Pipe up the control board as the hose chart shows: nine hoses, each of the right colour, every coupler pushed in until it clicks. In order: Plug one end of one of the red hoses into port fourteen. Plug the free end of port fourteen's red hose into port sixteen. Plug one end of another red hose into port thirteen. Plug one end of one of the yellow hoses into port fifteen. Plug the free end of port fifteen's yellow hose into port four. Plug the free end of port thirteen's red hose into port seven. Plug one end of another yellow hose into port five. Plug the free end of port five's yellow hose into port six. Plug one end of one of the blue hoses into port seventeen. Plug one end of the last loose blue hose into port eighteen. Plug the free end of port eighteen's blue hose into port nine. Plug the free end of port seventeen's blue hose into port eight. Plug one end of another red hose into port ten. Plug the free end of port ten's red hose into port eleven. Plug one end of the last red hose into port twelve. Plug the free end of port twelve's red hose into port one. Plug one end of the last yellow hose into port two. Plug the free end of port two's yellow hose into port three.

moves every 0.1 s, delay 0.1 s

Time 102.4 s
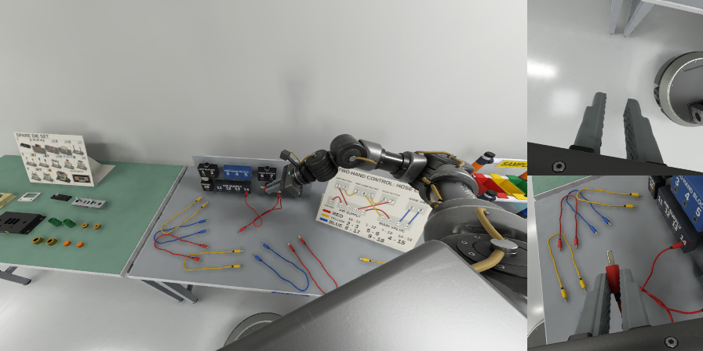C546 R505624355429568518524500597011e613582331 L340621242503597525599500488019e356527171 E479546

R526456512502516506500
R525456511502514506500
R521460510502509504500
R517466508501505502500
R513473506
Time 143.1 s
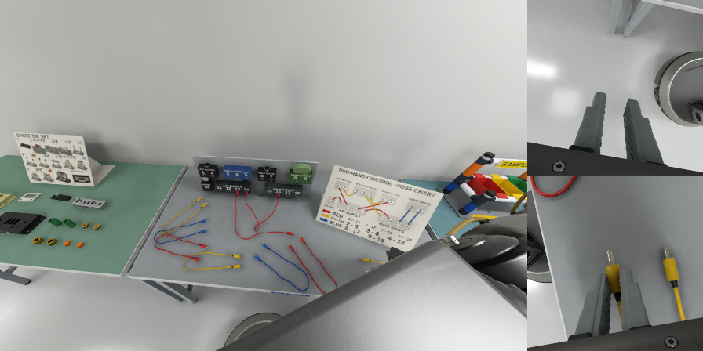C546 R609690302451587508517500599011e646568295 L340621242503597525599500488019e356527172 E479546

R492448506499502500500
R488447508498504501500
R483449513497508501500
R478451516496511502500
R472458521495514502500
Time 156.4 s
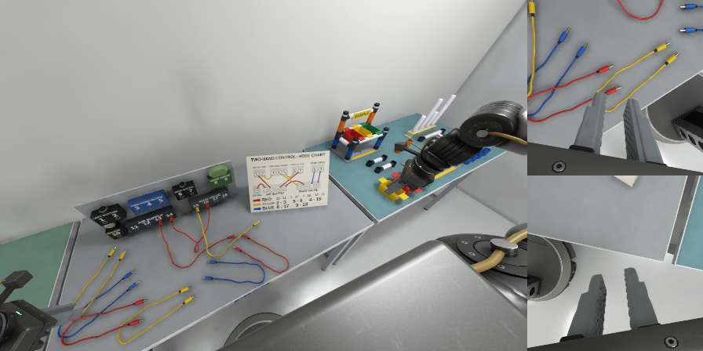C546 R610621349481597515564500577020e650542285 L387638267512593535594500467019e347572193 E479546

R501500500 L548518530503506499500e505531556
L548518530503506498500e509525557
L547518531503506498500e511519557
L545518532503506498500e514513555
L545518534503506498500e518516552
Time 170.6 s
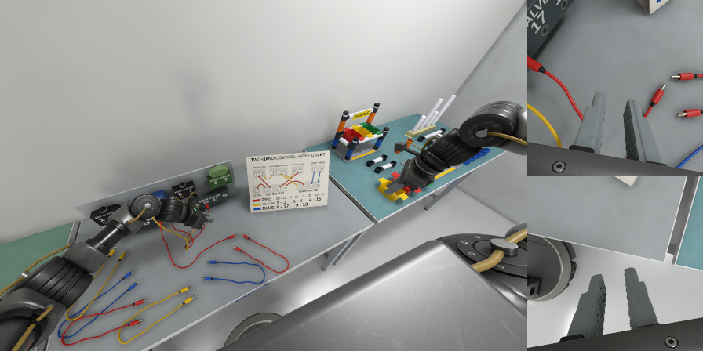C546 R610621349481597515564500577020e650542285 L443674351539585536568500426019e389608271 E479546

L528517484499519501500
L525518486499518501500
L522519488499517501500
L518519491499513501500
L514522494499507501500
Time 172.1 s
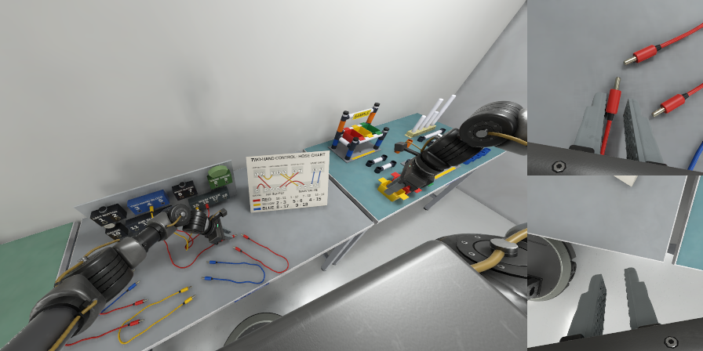C546 R610621349481597515564500577020e650542285 L462697343547587519538500407019e407613278 E479546

L500513500
L500509500
L501505500
hold
hold
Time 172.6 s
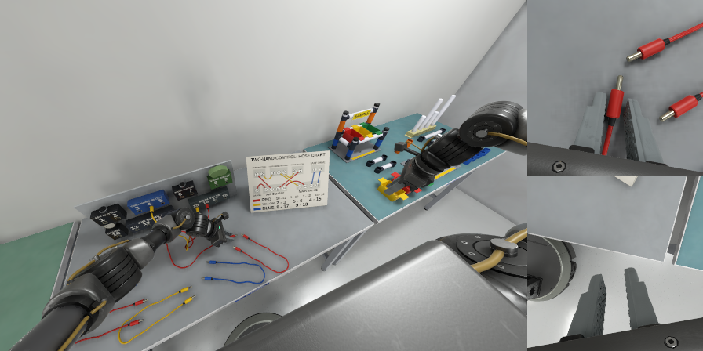C546 R610621349481597515564500577020e650542285 L462702343547587519537500407019e411614278 E479546

L499500500500500500480
hold
hold
hold
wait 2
L498491500
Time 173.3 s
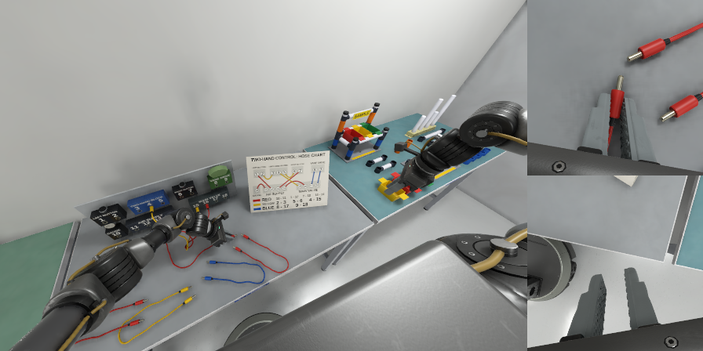C546 R610621349481597515564500577020e650542285 L462702343546587519537500407011e411614279 E479546

L497481501
L494471502500499500500
L492466502499497499500
L489465502498491499500
L489468502497485499500
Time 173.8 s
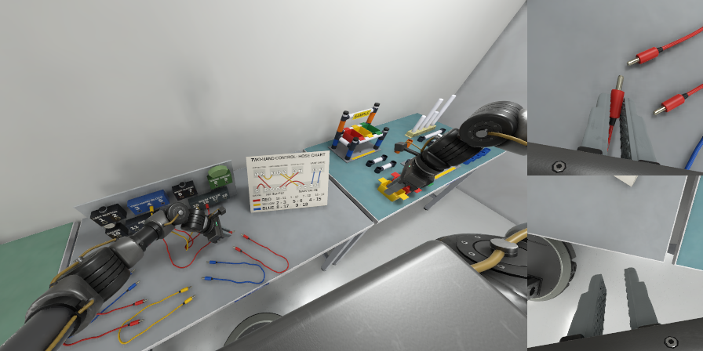C546 R610621349481597515564500577020e650542285 L460691344546587520540500408011e404612277 E479546

L489473503497482498500e481498491
L489477503498480498500e483499491
L489483503498480498500
L488487503498480498500
L488489503498481497500
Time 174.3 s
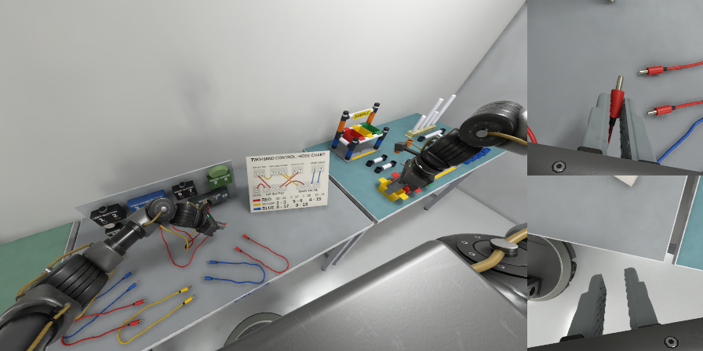C546 R610621349481597515564500577020e650542285 L454678345540586530566495425011e395611272 E479546

L488489504498481497500
L489490504498480497500
L488490504498480498500
L487490504498480498500
L487490504499480497500
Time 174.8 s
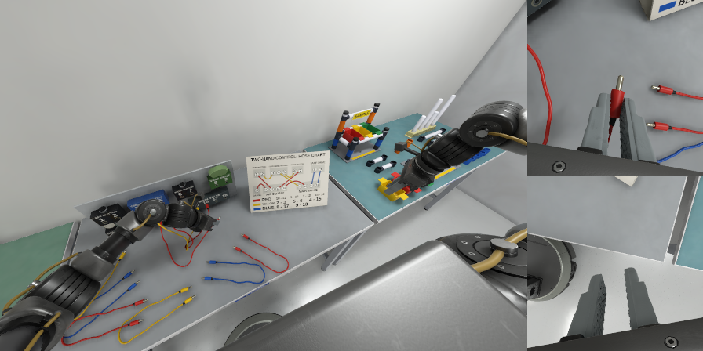C546 R610621349481597515564500577020e650542285 L448672347532586540588489453011e392613268 E479546

L488490505499480497500
L487490505499480497500
L486489506499481497500
L485489506500480497500
L485488507500480497500
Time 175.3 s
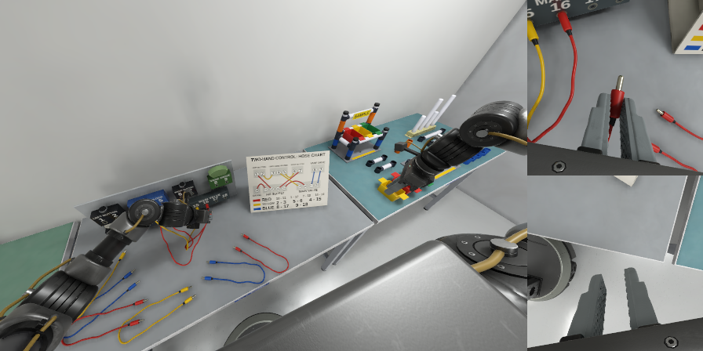C546 R610621349481597515564500577020e650542285 L441667350521586547598483487011e391614266 E479546

L485489508500480497500
L484489509500480497500
L483491511501480497500
L483493514501481498500
L483496517501482498500
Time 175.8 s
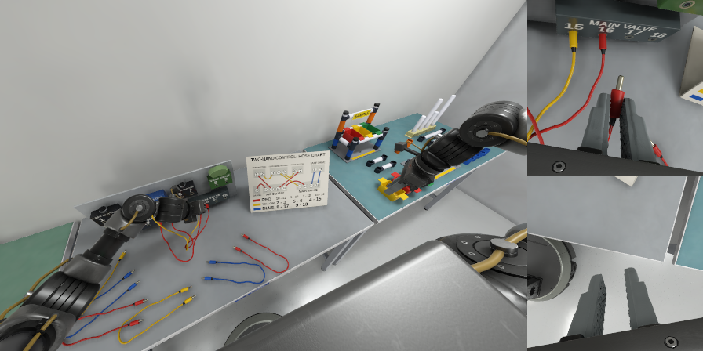C546 R610621349481597515564500577020e650542285 L433662354508584553595477522011e392615266 E479546

L482498520501485498500e503494509
L483502522501490499500
L485504522501495499500
L488505519500498500500
L493503511
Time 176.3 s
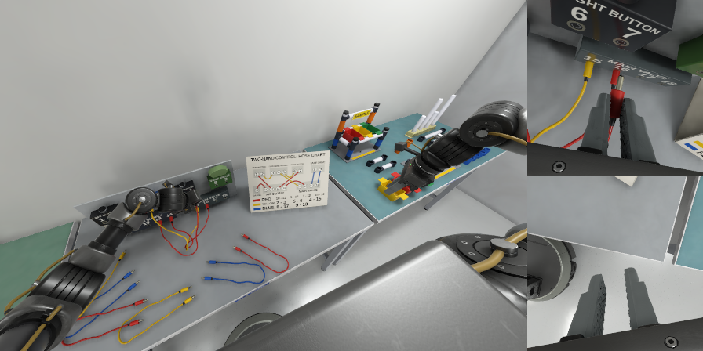C546 R610621349481597515564500577020e650542285 L424662365498584555587474542011e394612271 E479546

L498500504
hold
hold
L501500500
hold
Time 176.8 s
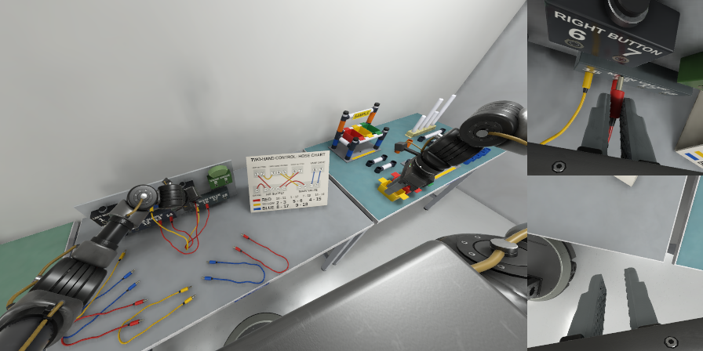C546 R610621349481597515564500577020e650542285 L423662368498584555587474543011e395611272 E479546

L498499502
L494498504
L493499505
L495500505501501500500
L497501505
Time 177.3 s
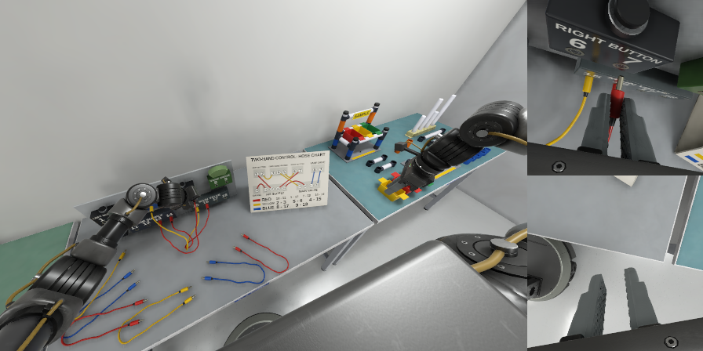C546 R610621349481597515564500577020e650542285 L421662369498584554587474543011e394610273 E479546

L497501505
L497501506
L497500507
L497499506
L499500504
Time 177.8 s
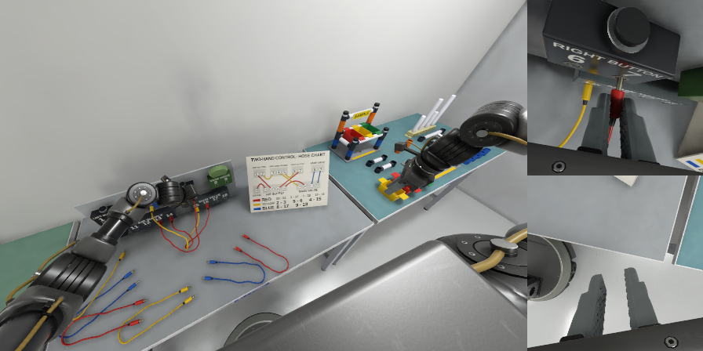C546 R610621349481597515564500577020e650542285 L420662372498583555587474542011e395609275 E479546

R500500501 L500500503
hold
hold
L498500507
L496500512501500500500
L495500514
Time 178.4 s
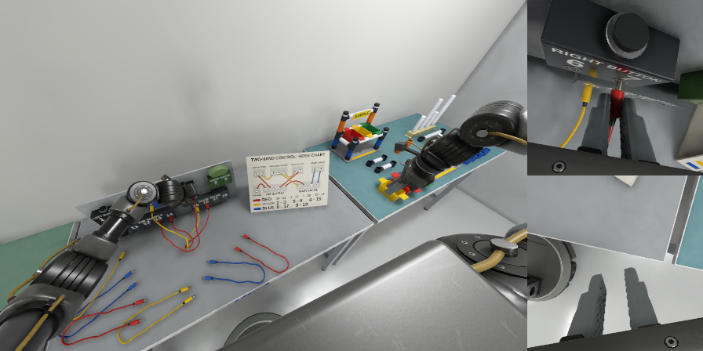C546 R610621349481597515564500577020e650542285 L419662373498584555587474542011e395608276 E479546

L494501514502499500500
L495501513
L497501510503499501500
L499500505502499500500
L501500500501500499500
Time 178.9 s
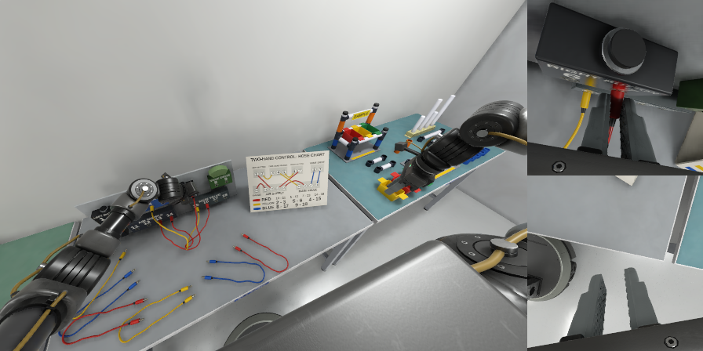C546 R610621349481597516564500577020e649542286 L418663376498584555587475542011e396607278 E479546

L502500499500500499500
L501500498
R500500499
hold
hold
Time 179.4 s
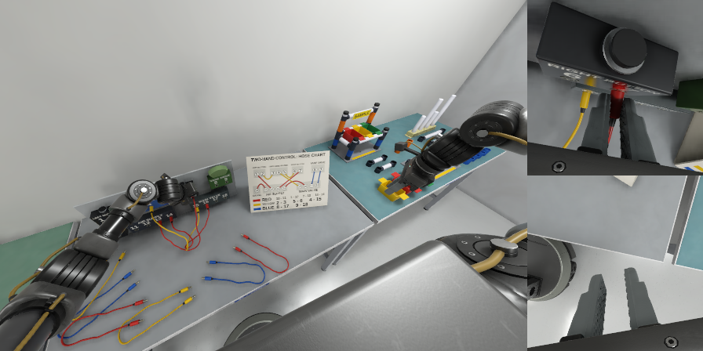C546 R610621349481597515564500577020e650542285 L418662374499583555587474542011e396608276 E479546

L501500499500500500510
L501500499500500500508
hold
hold
L499495497
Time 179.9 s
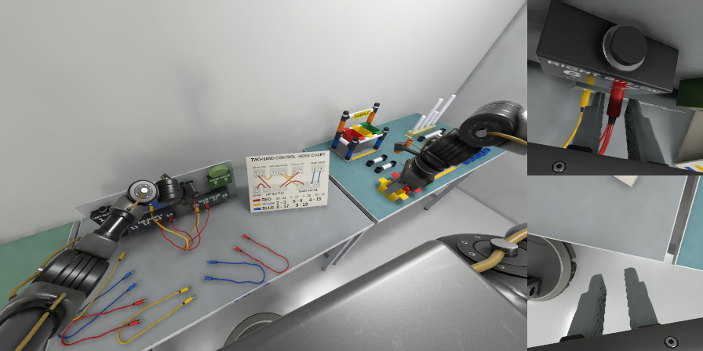C546 R610621349481597515564500577020e650542285 L419662374498583555587474542019e396608276 E479546

L498488493e492496498
L494480487500501501500
R500499499 L489475482500503502500
L482474477500507504500
L473476472500511506500
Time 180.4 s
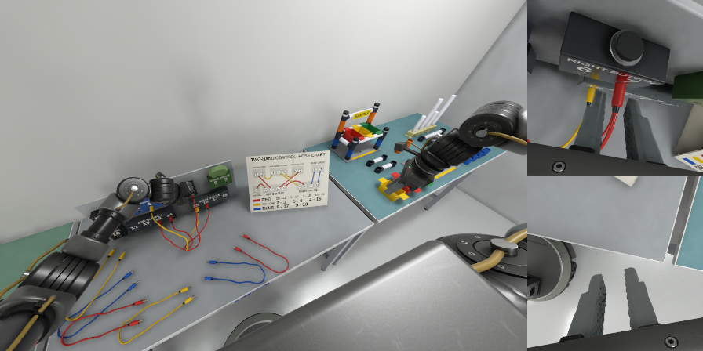C546 R610621349481597515564501577020e650542285 L417655369498583555588475541019e391607273 E479546

L465481468501513507500
L459489466501515508500
L455496466501515508500
L455502468502514508500
L455507469503514507500
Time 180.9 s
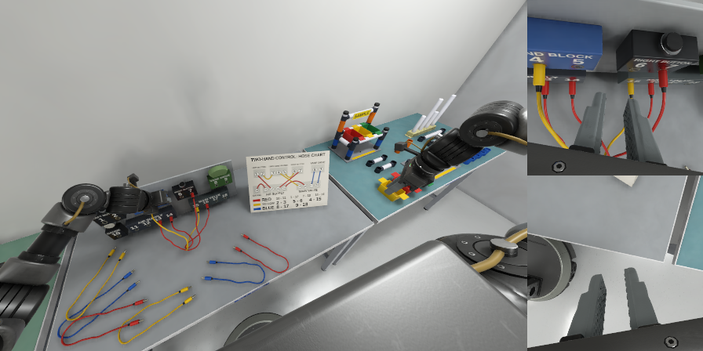C546 R610621349481597515564500577020e650542285 L399647354500582557597486519019e374604259 E479546

L456512469503513506500
L456516470503512506500
L457520470503510505500
L458524471502507504500
L460528472501505503500e489496465
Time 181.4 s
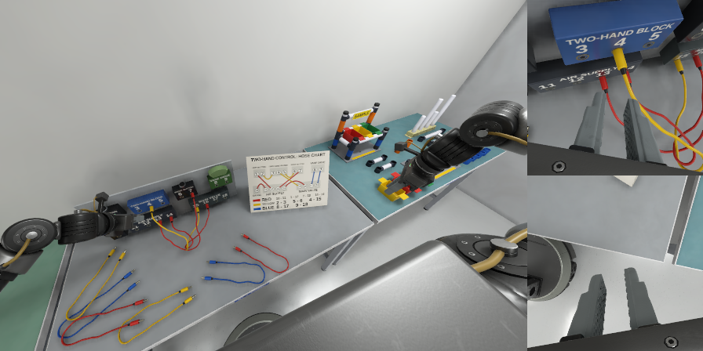C546 R610621349481597515564500577020e650542285 L377654338504579561600497497019e361603235 E479546

L462531473
L463534474
L464536475
L465537477
L468537479
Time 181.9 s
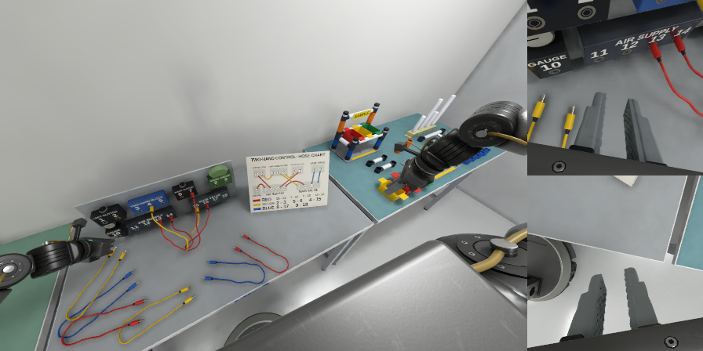C546 R610621349481597515564500577020e650542285 L357670324505579561600500492019e358603221 E479546

L474536482
L481534488
L488531494
L493522498
L497511499
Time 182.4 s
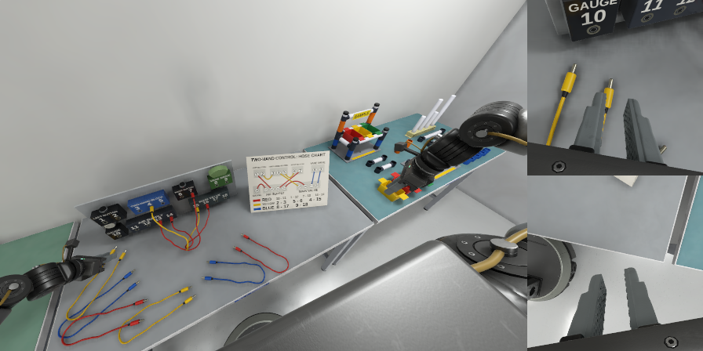C546 R610621349481597515564500577020e650542285 L345688317505579561600500492019e361608221 E479546

hold
hold
hold
L500499501
hold
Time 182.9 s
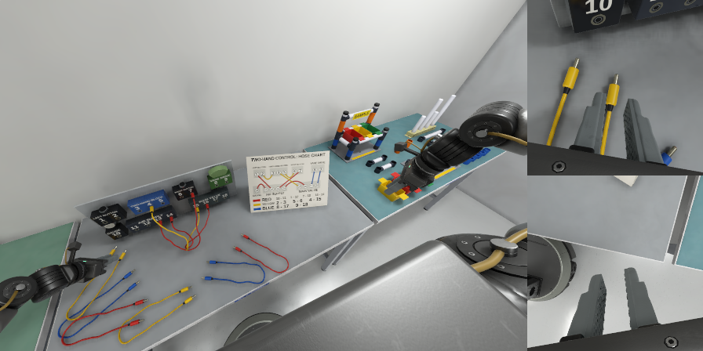C546 R610621349481597515564500577020e650542285 L344691317505579561600500492019e362609222 E479546

L500504503
L501511507500501500500
L501517510
L501519509500501500500
L500517506
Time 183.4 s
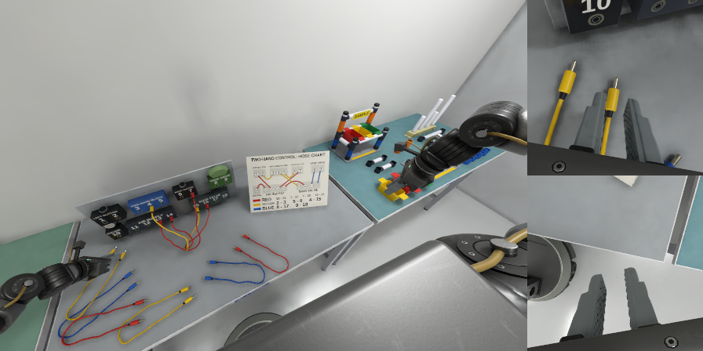C546 R610621349481597515564500577020e650542285 L344695319505579561600500491019e364610227 E479546

L500515503
L500511502
L500506501
L499503500
L500501501
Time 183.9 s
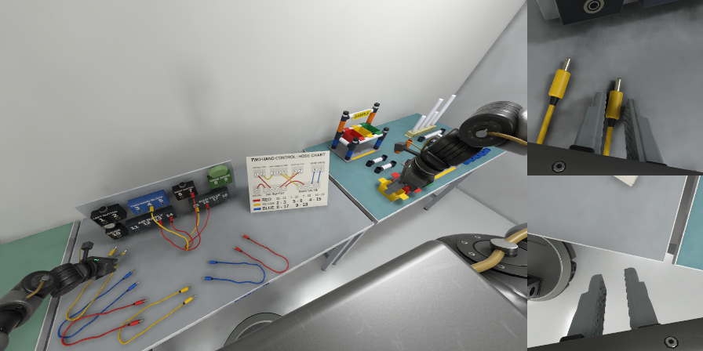C546 R610621349481597515564500577020e650542285 L344702321506579561600500491019e368613234 E479546

hold
hold
L500500500500500500480
hold
hold
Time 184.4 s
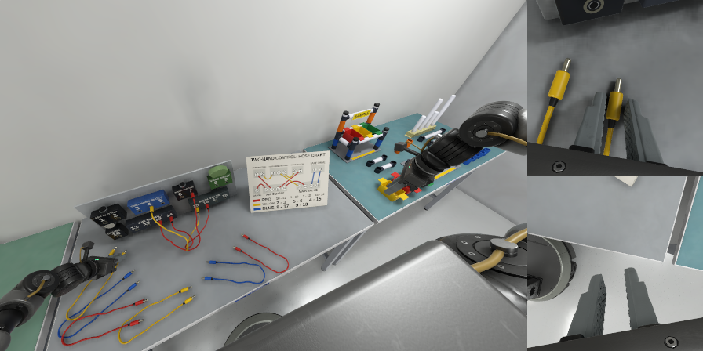C546 R610621349481597515564500577020e650542285 L344702321506579561600500491017e368613234 E479546

hold
L499501499
hold
hold
hold
L500492495
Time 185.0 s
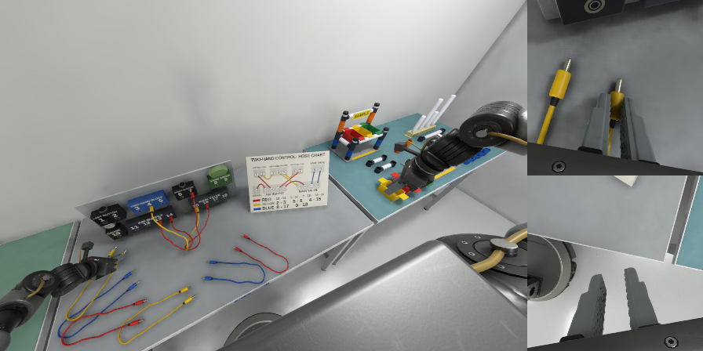C546 R610621349481597515564500577020e650542285 L344702321506579561600500491011e368613234 E479546

L500484491
L500474487
L501469484
R501500499 L502463482
L503458480e480476463
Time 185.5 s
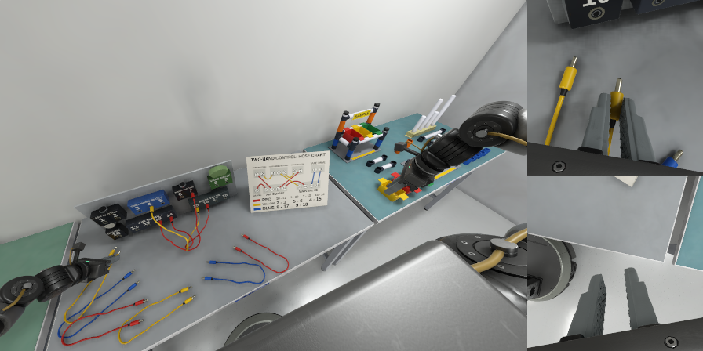C546 R610621349481597515564500577020e650542285 L344693316505579561600500491011e363610222 E479546

L504454477
L504451475
L506450475
L507451475
L510451476
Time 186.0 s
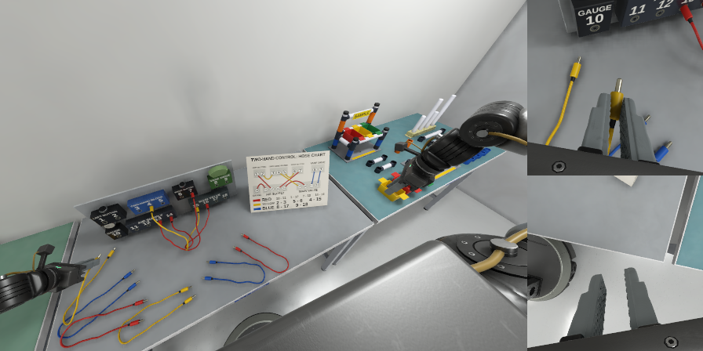C546 R610621349481597515564500577020e650542285 L346669305505579561600500491011e353595204 E479546

L512452476
L517452478
L523455480
L533464486
L543475494500500499500
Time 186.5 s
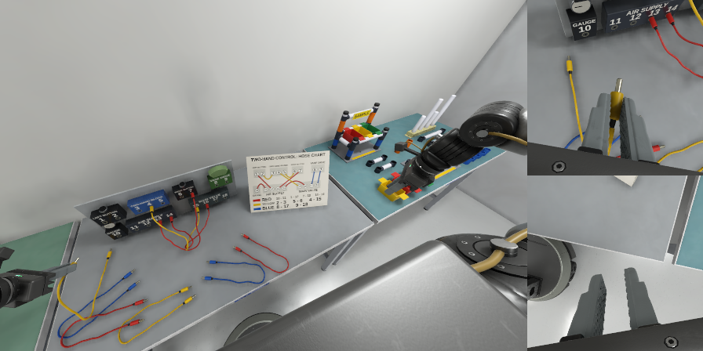C546 R610621349481597515564500577020e650542285 L354644293505579561600500491011e348575190 E479546

R499500501 L549488508500496497500
R499500501 L548497519500491495500
L541503531500486493500
L534506539500484492500e508544552
L527509544501483492500
